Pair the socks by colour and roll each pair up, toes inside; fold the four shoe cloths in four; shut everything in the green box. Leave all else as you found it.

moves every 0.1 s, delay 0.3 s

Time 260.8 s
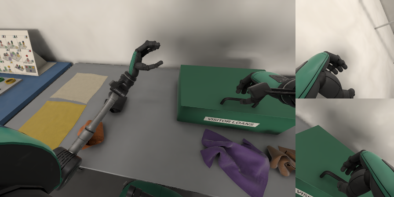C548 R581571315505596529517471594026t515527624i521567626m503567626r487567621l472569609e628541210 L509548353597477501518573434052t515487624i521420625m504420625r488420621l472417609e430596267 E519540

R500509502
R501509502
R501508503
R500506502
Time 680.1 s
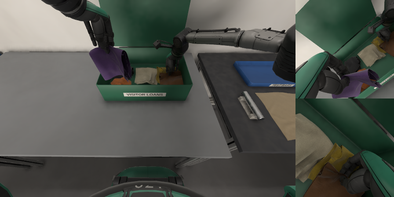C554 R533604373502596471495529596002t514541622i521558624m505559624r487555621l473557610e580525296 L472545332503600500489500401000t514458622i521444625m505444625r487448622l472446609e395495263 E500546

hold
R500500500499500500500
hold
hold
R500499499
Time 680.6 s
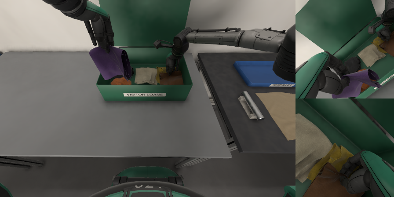C554 R534604373502596471495529596002t514541622i521558624m505559624r487555621l473557610e580525296 L472545333503600500489500401000t514458622i521444625m505444625r487448622l472446609e395495263 E500546

hold
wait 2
R497495500500504500500
R495492499500507500500e495490501
R494494499500507500500e494492501
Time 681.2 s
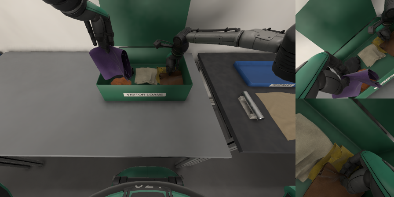C554 R534604373502596470495530595002t514541622i521558624m505559624r487555621l473557610e580525296 L472545333503600500489500401000t514458622i521444625m505444625r487448622l472446609e395495263 E500546

R494498500500506500500
R495500501500505500500
R496501501500504500500
R497504502500501500500
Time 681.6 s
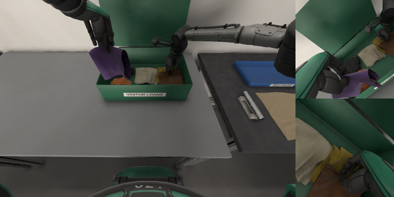C554 R532602373499596470504530595002t514541622i521558624m505559624r487555621l473557610e578523296 L472545333503600500489500401000t514458622i521444625m505444625r487448622l472446609e395495263 E500546

R499507502500498500500
R500506501500497500500
hold
hold
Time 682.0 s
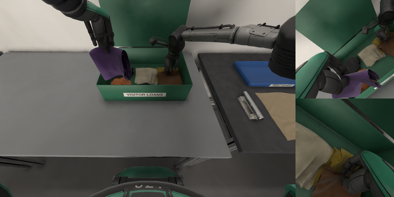C554 R530603373498596471508530595002t514541622i521558624m505559624r487555621l473557610e576524297 L472545333503600500489500401000t514458622i521444625m505444625r487448622l472446609e395495263 E500546

hold
R500499501501500500500t502505499i499496499l500501500
R500498502503500500500t502499501i499500500m500501500r500504500l499504500
R500498502505500500500t501491502i500504501m499504501r500508500l499508500
R500498503506500500500t501490502i500504501m499503501l500506500
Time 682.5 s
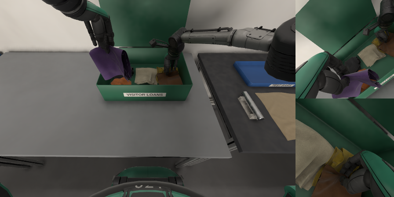C554 R530605374498596471505529595002t514541622i521558624m505559624r487555621l473557610e576525297 L472545333503600500489500401000t514458622i521444625m505444625r487448622l472446609e395495263 E500546

R500498504507500499500t500487502i500508501m500506501r500509500l501507500
R500498504508500499500t500495501i500503500m500502500r500502500l500503500
R500498504508500500500t500493500i500507500m500506500r500506500l500507500
R500496504508500500500t500499500i500501500m500501500r500501500l500502500
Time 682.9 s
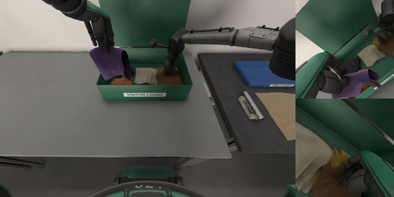C554 R530604375498597477505524597012t515535624i521561625m504562625r487562621l472564610e577524297 L472545333503600500489500401000t514458622i521444625m505444625r487448622l472446609e395495263 E500546

R500494503507500500500t500494500i500506500m500506500r500506500l500506500
R500493502506500499500t500498500i500501500m500502500r500501500l500501500
R500489501506500499500t500493500i500507500m500507500r500507500l500507500
R499483499505500500500t500499500i500501500m500501500r500501500l500501500
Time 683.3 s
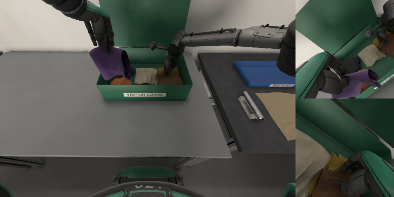C554 R530603377499599488505512599026t515527624i521567626m504567625r487568622l473570610e579521296 L472545333503600500489500401000t514458622i521444625m505444625r487448622l472446609e395495263 E500546

R500475497504500500500t500494500i500506500m500506500r500506500l500506499
R501468496503500500500r500504500
R504463491502497501500
R508461486501494502500e524479485
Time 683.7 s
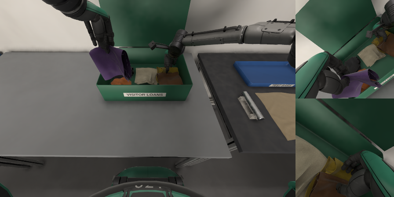C554 R530597378500600498505502600035t515522625i521572626m504572625r487572622l473574610e583516294 L472545333503600500489500401000t514458622i521444625m505444625r487448622l472446609e395495263 E500546

R510460483500492502500
R511461482499491502500
R513463482499492504500
R516465482499493507500
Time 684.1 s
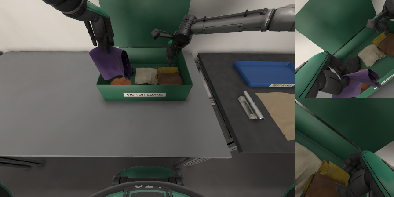C554 R532581374498600501500499600043t515518625i521576626m504576625r487576622l473578609e592508288 L472545333503600500489500401000t514458622i521444625m505444625r487448622l472446609e395495263 E500546

R520469479498493508500e532497473
R523474475498493507500e532501471
R525479473498493507500e533506468
R527482472498494508500e531509467
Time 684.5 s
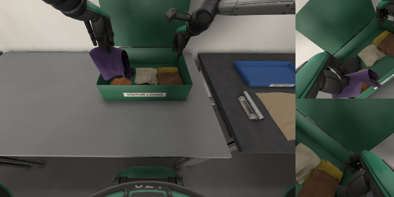C554 R537567367493600500489499599043t515518625i521576626m504576625r487577622l473578609e602506281 L472545333503600500489500401000t514458622i521444625m505444625r487448622l472446609e395495263 E500546

R529485471498494508500
R527489472498494507500
R517494482499495504500
hold
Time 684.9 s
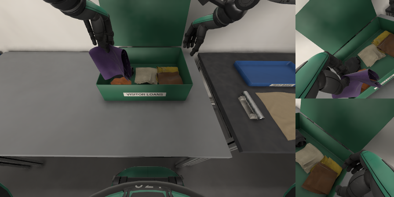C554 R547557356482598497480500598043t515518625i521576626m504576625r487577622l473578609e616507267 L472545333503600500489500401000t514458622i521444625m505444625r487448622l472446609e395495263 E500546

hold
hold
hold
R501499499
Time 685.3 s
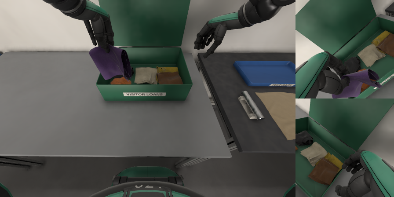C554 R554554348476597494473499596043t515518625i521576626m504576625r487577622l473578609e623512258 L472545333503600500489500401000t514458622i521444625m505444625r487448622l472446609e395495263 E500546

hold
L505500503
L514500510500499500500
L521500515500498501500
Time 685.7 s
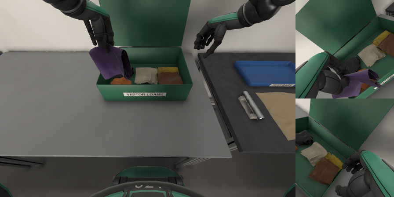C554 R554554348476597494473499596043t515518625i521576626m504576625r487577622l473578609e623512258 L472545333503600500489500401000t514458622i521444625m505444625r487448622l472446609e395495263 E500546

L524500517500498501500e525488518
L528501519501498501500e531487520
L537503522501496502500
L541508520501495502500
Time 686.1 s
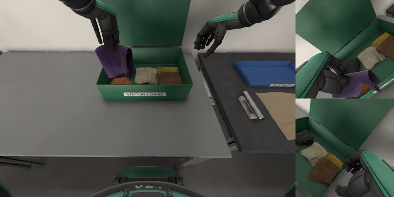C554 R554554348476597494473499596043t515518625i521576626m504576625r487577622l473578609e623512258 L477545336502600500490500400000t514458622i521444625m505444625r487448622l472446609e400493267 E500546

L538515513501496501500
L527524507
L516533503500499499500e517508513
L507541500e510509510
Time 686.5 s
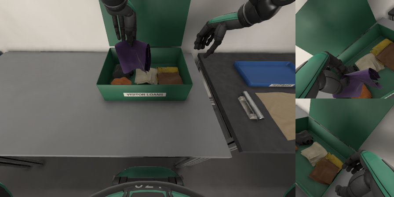C554 R554555348476597494473499596043t515518625i521576626m504576625r487577622l473578609e623512258 L494548346499600500496500400000t514458622i521444625m505444625r487448622l472446609e420489280 E500546

L502543499
R500500500 L500542498
L499540497
L500535498e504513508
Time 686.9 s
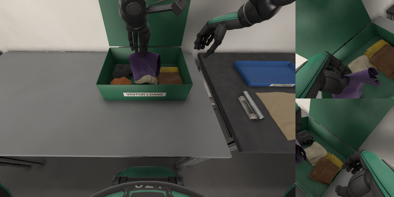C554 R554554348476597494473500596043t515518625i521576626m504576625r487577622l473578609e623512258 L500560347500600500498500400000t514458622i521444625m505444625r487448622l472446609e425491284 E500546

L500529498e505509506
L500521501e504508505
L499516505499501500500e503509505
L499511510497500500500e505508505
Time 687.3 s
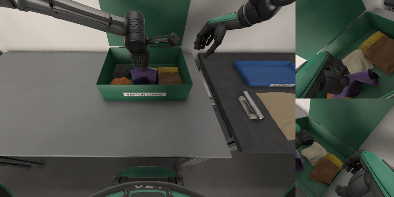C554 R554555348476597494473500596043t515518625i521576626m504576625r487577622l473578609e623512258 L500578346500600500498500400000t514458622i521444625m505444625r487448622l472446609e427498288 E500546

L499509514496500500500
L500509518497500500500
L500510520497500500500
L500510521496500500500
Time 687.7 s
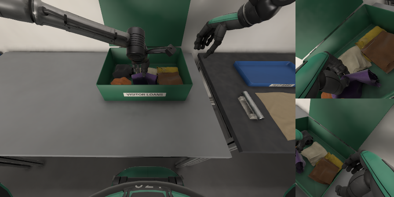C554 R554555348476597494473499596043t515518625i521576626m504576625r487577622l473578609e623512258 L500586348500600498497498400000t514458622i521444625m505444625r487448622l472446609e429502291 E500546

L500510522495500501500
L500511521495500501500
L500512521496500500500
L500513520496500500500
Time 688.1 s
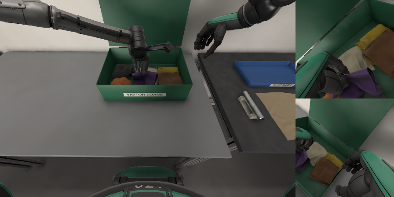C554 R554555348476597494473500596043t515518625i521576626m504576625r487577622l473578609e623512258 L500590356500600492497492400000t514458622i521444625m505444625r487448622l472446609e432507294 E500546

L500513519495500500500
L499514517495500500500e513524505
L500513516496500500500e514523504
L500512514496499501500
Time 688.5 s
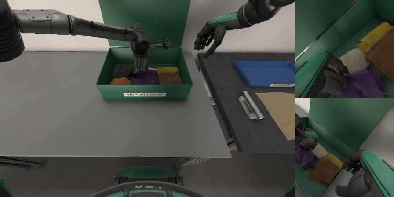C554 R554555348476597494473499596043t515518625i521576626m504576625r487577622l473578609e623512258 L500595365499599484497484401000t514458622i521444625m505444625r487448622l472446609e438515297 E500546

L500511512496499501500
L500509509497500500500
L500508507497500500500
L500505504497500500500
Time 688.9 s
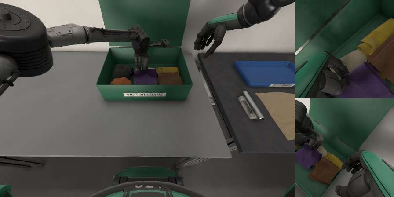C554 R554555348476597494473500596043t515518625i521576626m504576625r487577622l473578609e623512258 L500602372499597475498475403000t514458622i521444625m505444625r487448622l472446609e447526299 E500546

hold
hold
hold
hold
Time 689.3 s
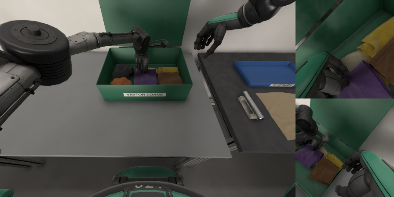C554 R554555348476597494473499596043t515518625i521576626m504576625r487577622l473578609e623512258 L500605375499595470498470405000t514458622i521444625m505444625r487448622l472446609e451530299 E500546

hold
L500499501501500500500t502493497
L500499502503500500500t501499500i500502499m499500500r500496500l500496500
L500498502505500500500t501509501i500494500m500494500r501492500l500492500
L500498503506500500500t501508502i500495501m500496501r500492500l501494500
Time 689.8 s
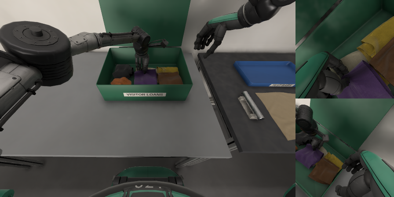C554 R554555348476597494473500596043t515518625i521576626m504576625r487577622l473578609e623512258 L500605375499596471498471404000t514458622i521444625m505444625r487448622l472446609e451530299 E500546

L500498504507500499500t501514502i500490501m500491501r500491500l501492500
L499499504508500499500t500506501i500497501m500497501r500495500l500495500
L500498504508500500500t500508500i500493500m500493500r500492500l499490500
L500496503507500500500t500501500i500499500m500499500r500498500l499497500
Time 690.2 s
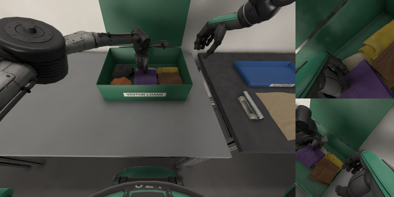C554 R554555348476597494473500596043t515518625i521576626m504576625r487577622l473578609e623512258 L500604376499598478498478403011t515466624i521439625m504439625r488440622l473439609e449529299 E500546

L500495503507500500500t500505500i500494500m500494500r500494500l500493500
L500492502507501499500t500501500i500499500m500499500r500498500l500499500e490496500
L500488501506501499500t500506500i500494500m500493500r500493500l500493500e490495500
L500483499504500500500t500502500i500499500m500499500r500499500l500499500e491492499
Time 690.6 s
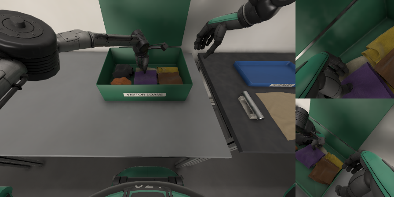C554 R554555348476597494473500596043t515518625i521576626m504576625r487577622l473578609e623512258 L500603379499599489498489401025t515473624i521433626m504433626r487433622l472431610e446526299 E500546

L501475497504500500500t500507500i500494500m500494500r500494500l500494500e492486499
L500469495503500500500i500495500m500495500r500495500l500495500e489482497
L499463491502501499500t500505500e486476495
L497461486500501498500
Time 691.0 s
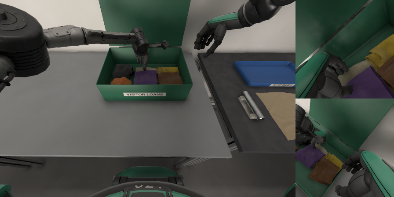C554 R554554348476597494473500596043t515518625i521576626m504576625r487577622l473578609e623512258 L500595379500600498497498400034t515478624i521429626m504428626r487428622l472426610e441522298 E500546

L497460483500501498500
L496461483499502498500
L492463482498505495500
L487465481498508493500
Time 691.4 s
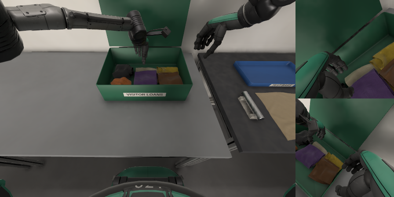C554 R554555348476597494473500596043t515518625i521576626m504576625r487577622l473578609e623512258 L500581375502600500496501400043t515482624i521424626m504424626r487423622l472421610e435514296 E500546

L481469478498509492500e459490480
L477473475497509491500
L475478473497509491500
L473481472497509491500
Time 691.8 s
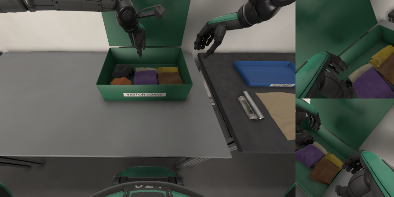C554 R554555348476597494473500596043t515518625i521576626m504576625r487577622l473578609e623512258 L496566367509600499488500401044t515483624i521424626m504423626r487423622l472421610e423508291 E500546

L471485472497509491500
L470488471497509492500
L469491471497509492500
L471493473497508492500
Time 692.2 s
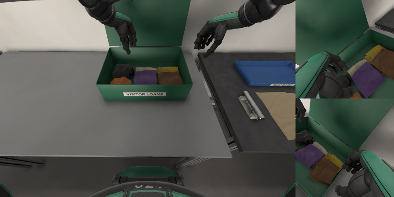C554 R554554348476597494473499596043t515518625i521576626m504576625r487577622l473578609e623512258 L485556355521597494475500403044t515483624i521424626m504423626r487423622l472421610e405507281 E500546

L482496483498505495500e484507481
L493499494
hold
L501501501499500500500
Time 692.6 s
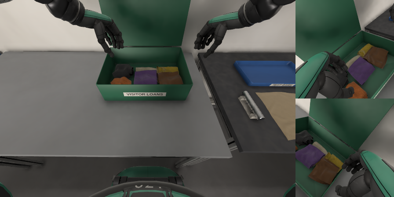C554 R554554348476597494473499596043t515518625i521576626m504576625r487577622l473578609e623512258 L473552343532594489463501407044t515483624i521424626m504423626r487423622l472421610e389514266 E500546

hold
B500505498
L499500499 B501515496
B501526493
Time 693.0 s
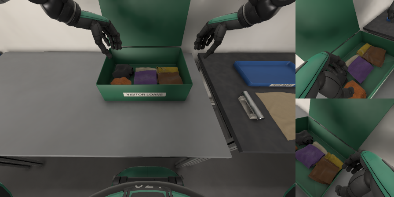C554 R554555348476597494473500596043t515518625i521576626m504576625r487577622l473578609e623512258 L473552343532594488463500407044t515483624i521424626m504423626r487423622l472421610e389513265 E500546

B502536490
B502545487
B503552485
B503556483
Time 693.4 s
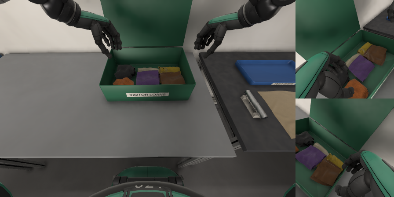C554 R554555348476597494473499596043t515518625i521576626m504576625r487577622l473578609e623512259 L473552343531594487463500407044t515483624i521424626m504423626r487423622l472421610e389514265 E500546

B503559482
B503561482
B504560483
B503557484
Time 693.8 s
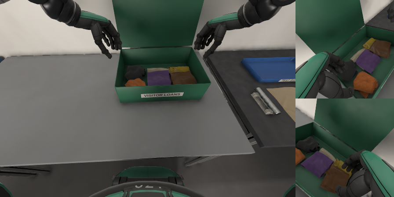C554 R554555348476597494473499596043t515518625i521576626m504576625r487577622l473578609e626512259 L473552343532594488463500407044t515483624i521424626m504423626r487423622l472421610e392514265 E500546

B503552485
B502546486
B502537489
B501528492
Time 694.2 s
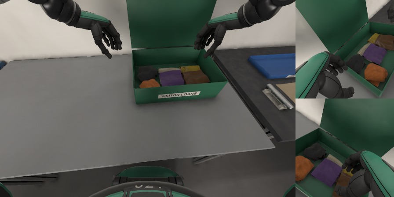C554 R554555348476597494473500596043t515518625i521576626m504576625r487577622l473578609e624512258 L473552343532594487463500407044t515483624i521424626m504423626r487423622l472421610e390514265 E500546

B501518495
hold
hold
hold
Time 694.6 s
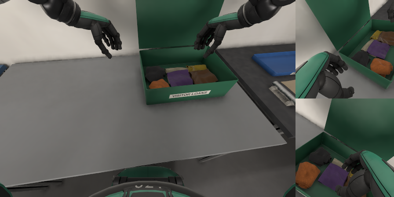C554 R555554348476597494473500596043t515518625i521576626m504576625r487577622l473578609e625512258 L473552343532594487463500407044t515483624i521424626m504423626r487423622l472421610e391514265 E500546

hold
hold
hold
R500497497500500499500 L497496504500498498500
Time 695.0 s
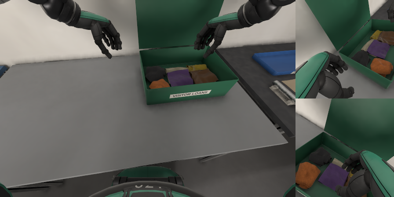C554 R554555348476597494473499596043t515518625i521576626m504576625r487577622l473578609e622512258 L473552343531594487463500407044t515483624i521424626m504423626r487423622l472421610e388514265 E500546

R502495493 L496492509500496495500
R502492491499501498500 L495490513500495493500
R501491490499501498500t500501500i500499500m500499500r500499500l500499500 L494490515500494493500
R501489490499501498500 L493490516500494492500
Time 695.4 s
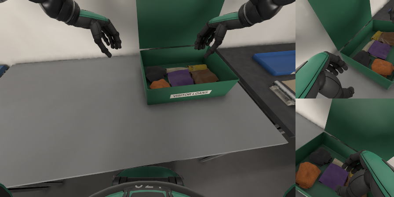C554 R555554347477597494473500596043t515518625i521576626m504576625r487577622l473578609e623512258 L472551344534593488465501406044t515483624i521424626m504423626r487423622l472421610e389514265 E500546

R501488490499501497500 L493489517499493491500
R501486491499501497500m500499500 L493488520499492491500
R502485491499501497500t500501500i500499500r500499500l500499500 L495487521500492490500t500499500m500501500r500501500l500501500
R502484491499501497500m500499500 L495487522500492489500
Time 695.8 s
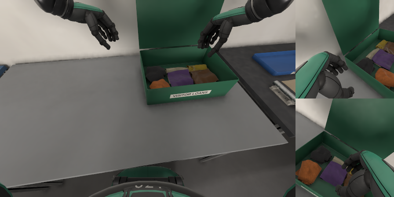C554 R555549342480598493475502597042t515519625i521575626m504575625r487576622l473578609e624511255 L470546351547588491474504403044t515483624i521424626m504423626r487423622l472421610e389515266 E500546

R501483492499501497500r500499500 L495488523500491489500
R500482493498501497500t500501500i500499500m500499500 L496488525500491489500e504497506
R501480494498501497500r500499500l500499500 L497488525500491489500i500501500e506498507
R501480496499501497500t500501500i500499500m500499500 L498488526500491489500e507499509
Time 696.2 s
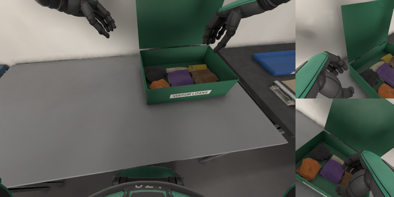C554 R556543339484598492477504597040t515519625i521574626m504574625r487575622l473577609e624509254 L468540361561579497487506401043t515482624i521424626m504424626r487424622l472422610e390516268 E500546

R501480497499501497500i500499500r500499500l500498500 L499489526500490488500
R500479498499501496500t500501500m500499500r500499500 L500489527500490488500
R500478499499501496500r500499500e493486503 L500490527500490488500m500501500r500501500
R500479500499501497500t500505499i500497499m500499499r500499500 L502491527500491488500
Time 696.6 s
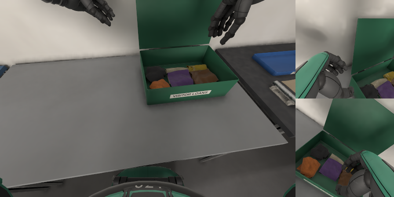C554 R557535337488599491479506598039t515520625i521573626m504574625r487574622l473576609e623507254 L467535372572570504500507400042t515482624i521425626m504424626r487424622l472422610e392516270 E500546

R500480500499501497500t500501500i500499500m500499500r500499500l499499500 L503491526500491489500
R500480501499501497500t500504500i500497500m500499500r500499500 L505491525500491489500
R500480502499501497500t499500500i500500501m500499500r500499500 L506492524500491489500t500499500i500501500l501501500
R500482502499502497500t500504500i500498500 L508493524500491489500
